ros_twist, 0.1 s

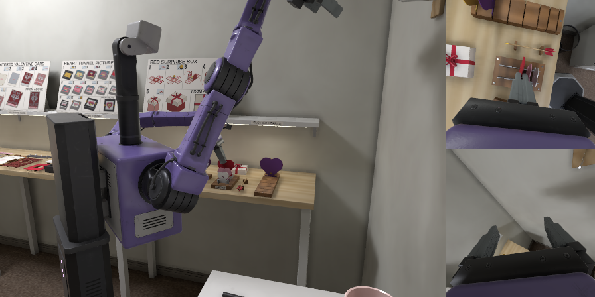R 547 -277 673, 89 -11 -44, -25 -93 -27, 94. L 542 234 109, 27 -33 -90, -78 -62 0, 1. Base. Camera -241 -913 496, 55 80 -23, 83 -56 0

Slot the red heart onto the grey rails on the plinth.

right_twist: {linear: {x: 0.000, y: 0.000, z: 0.000}, angular: {x: 0.00, y: 0.00, z: 0.00}}
right_gripper: {position: 0.094}
left_twist: {linear: {x: 0.010, y: 0.001, z: -0.024}, angular: {x: 0.00, y: 0.00, z: 0.00}}
left_gripper: {position: 0.000}
cmd_vel: {linear: {x: 0.000, y: 0.000}, angular: {z: 0.00}}
